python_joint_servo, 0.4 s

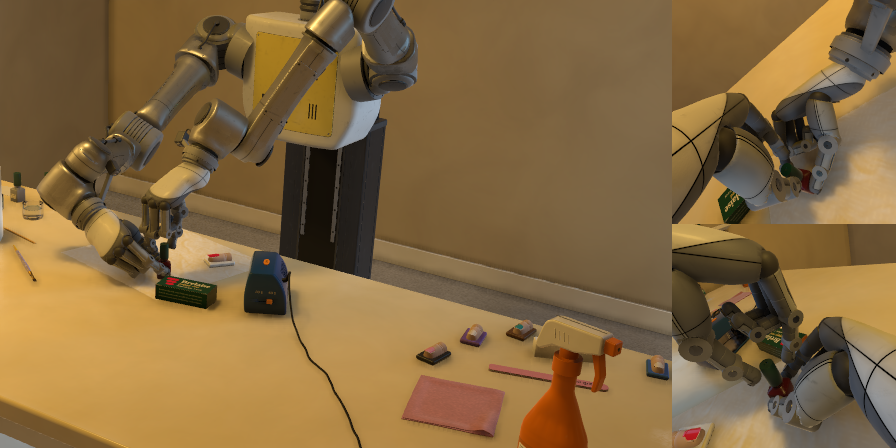R joints 60 8 -21 51 83 -69 3, 733 101 21, -50 63 -59, 78 63 0, 6, tips 16 35 134, 17 67 134, 7 48 67, -11 46 60. L joints 116 37 -143 100 41 -21 120, 735 102 65, 1 -2 -100, -99 16 -1, 12, tips 15 -31 134, 16 -71 135, 7 -47 80, -11 -43 71. Torso joints 580. Camera 1949 1025 637, -85 -41 -32, -46 88 8
right.servo_j([1.039, 0.134, -0.359, 0.892, 1.451, -1.200, 0.061])
right.gripper.move(0.006)
right.move_thumb(0.016, 0.035, 0.134)
right.move_index(0.017, 0.067, 0.134)
right.move_middle(0.007, 0.048, 0.067)
right.move_ring(-0.011, 0.046, 0.060)
left.servo_j([2.018, 0.651, -2.496, 1.742, 0.715, -0.360, 2.095])
left.gripper.move(0.012)
left.move_thumb(0.015, -0.031, 0.134)
left.move_index(0.016, -0.071, 0.135)
left.move_middle(0.007, -0.047, 0.080)
left.move_ring(-0.011, -0.043, 0.071)
torso.move(0.580)

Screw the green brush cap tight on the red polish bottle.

right.servo_j([1.037, 0.133, -0.360, 0.893, 1.449, -1.199, 0.061])
right.gripper.move(0.000)
right.move_thumb(0.016, 0.068, 0.120)
right.move_index(0.023, 0.034, 0.118)
left.servo_j([1.921, 0.596, -2.189, 1.729, 1.208, -1.009, 2.221])
left.move_thumb(0.016, -0.031, 0.134)
left.move_index(0.016, -0.070, 0.135)
torso.move(0.579)
